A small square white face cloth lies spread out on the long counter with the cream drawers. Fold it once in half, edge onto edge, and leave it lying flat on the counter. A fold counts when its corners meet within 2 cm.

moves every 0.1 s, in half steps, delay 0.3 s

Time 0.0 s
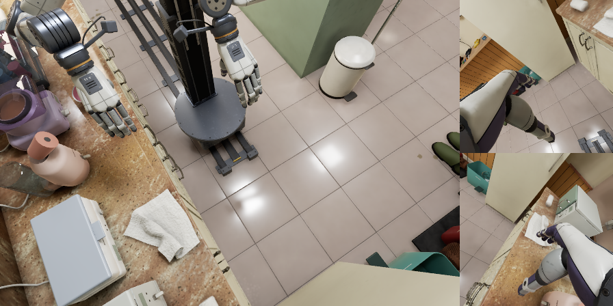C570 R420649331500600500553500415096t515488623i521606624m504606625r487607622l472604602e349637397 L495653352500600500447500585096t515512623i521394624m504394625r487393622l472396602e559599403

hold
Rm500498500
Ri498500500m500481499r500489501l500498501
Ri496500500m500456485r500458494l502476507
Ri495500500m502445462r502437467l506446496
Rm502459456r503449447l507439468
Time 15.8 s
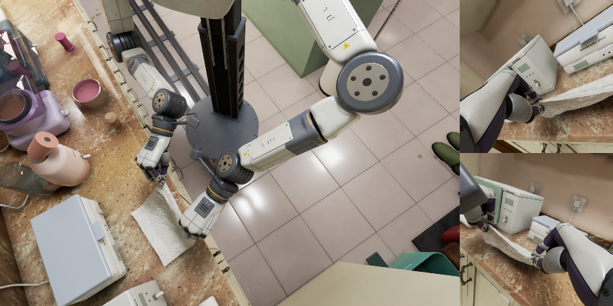C570 R439674289507580441445454430000t506542623i517548625m506545563r490543556l478542551e403665403 L460673257471588463554547569000t515462625i517446626m506455563r490457556l478459551e551593311

R420436473506500496500e423454459 L421434471506500494500e427444480
R429454478508500496500e433462467 L430452477506500496500e435462487
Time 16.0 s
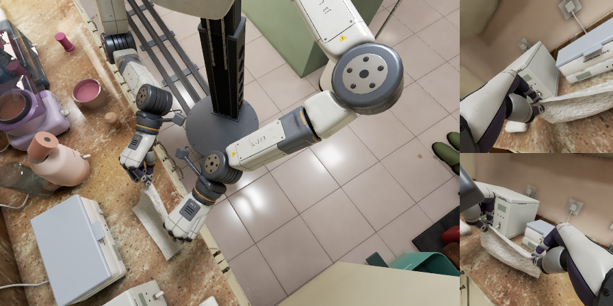C570 R432665287509581443444456429000t506542623i517548625m506545563r490543556l478542551e398664399 L453665255472590465555545570000t515462625i517446626m506455563r490457556l478459551e546587309

R441464480e453472478 L441464480505500497500
R456474485505500497500 L456474485505500497500
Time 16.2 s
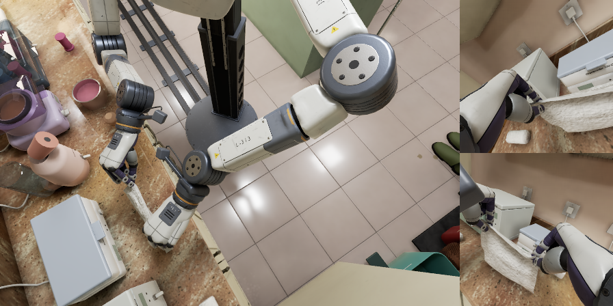C570 R424659285510582444443459429000t506542623i517548625m506545563r490543556l478542551e391660395 L445658252474591467556542571000t515462625i517446626m506455563r490457556l478459551e538581306

R470482490503500497500 L470482490e465482497
R480488496 L482488492e482496498
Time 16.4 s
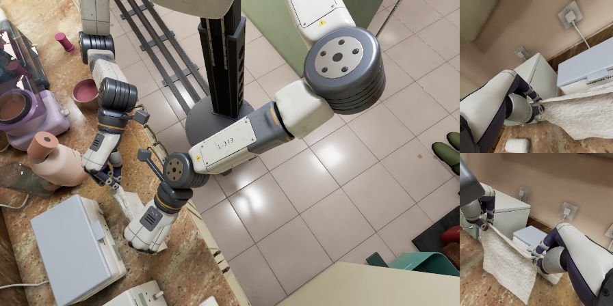C570 R417655283511583446443461428000t506542623i518548625m506545563r490543556l478542551e386657393 L438654250475592469557540572000t515463625i517446626m506455563r490457556l478459551e533578305

R490496499 L491496497e492500499
Le498502499
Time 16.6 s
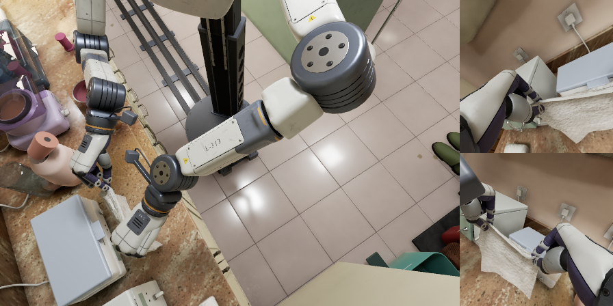C570 R414653281512584447443462427000t506542623i518548625m506545563r490543556l478542551e384655392 L435652249476592470557538572000t515463625i517446626m506455563r490457556l478459551e529576305

hold
R500500500
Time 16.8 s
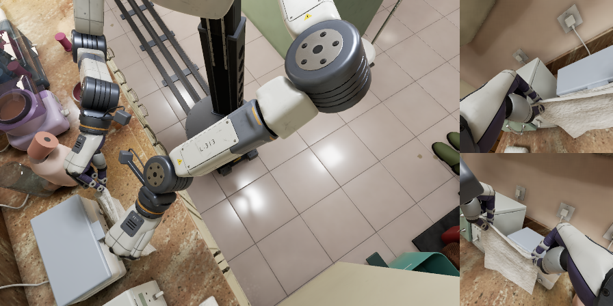C570 R413652281513584447442463427000t506542623i518548625m506545563r490543556l478542551e383655391 L434652249476592470557538572000t515463625i517446626m506455563r490457556l478459551e528576305

hold
hold
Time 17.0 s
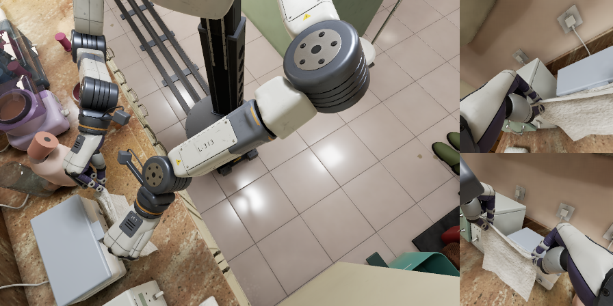C570 R413652281513584447442463427000t506542623i518548625m506545563r490543556l478542551e383655392 L434652248476592470557538572000t515463625i517446626m506455563r490457556l478459551e528576305

R500500500 L500500500501500498500
hold
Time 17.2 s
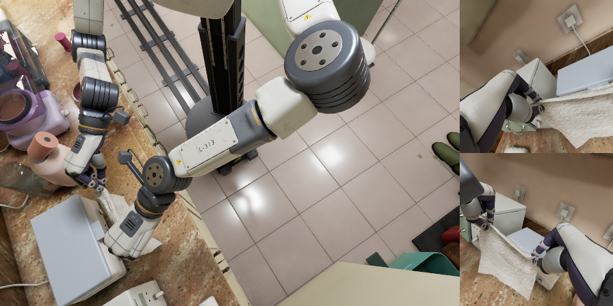C570 R413652281513584447442463427000t506542623i518548625m506545563r490543556l478542551e383655392 L434652249476592470557538572000t515463625i517446626m506455563r490457556l478459551e528576305

hold
hold
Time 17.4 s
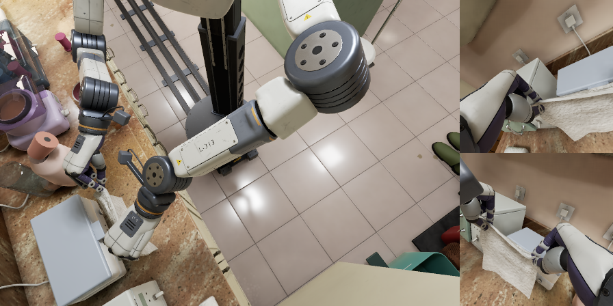C570 R413652281513584447442463427000t506542623i518548625m506545563r490543556l478542551e383655392 L434652249476592470557538572000t515463625i517446626m506455563r490457556l478459551e527576305

hold
hold
